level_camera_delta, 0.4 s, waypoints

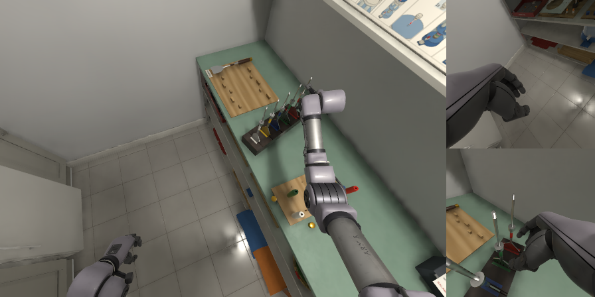R 366 616 529, -31 90 31, 75 3 66, 33, tips 15 14 126, 24 81 128, 5 44 88, -11 40 66, -27 38 59. L -339 779 -64, 3 98 -21, 7 -21 -98, 26, tips 15 -26 124, 22 -68 126, 5 -68 126, -11 -40 66, -27 -38 59. Base. Camera 851, 0 90 44, 100 0 0

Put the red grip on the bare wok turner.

R500500500500500500563t500474497i503524496m500561537r500500500l500500500 L500500500500500500501t500500500i500500500m500500500r500500500l500500499 B500500500
